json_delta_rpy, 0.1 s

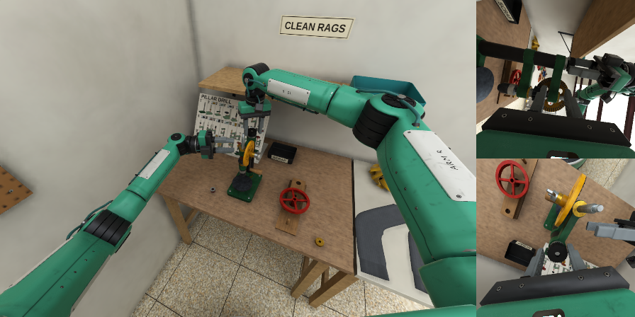R 744 -117 281, -1 0 -100, -15 99 0, 47. L 708 -28 244, -13 -99 1, 1 1 100, 36. Head -5 42. Camera 140 -6 691, 74 -6 -67, -8 -100 0

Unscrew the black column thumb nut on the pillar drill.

{"right": {"position": {"x": 0.0, "y": 0.2, "z": 0.0}, "grip": 0.47}, "left": {"position": {"x": 0.0, "y": 0.2, "z": 0.0}}}
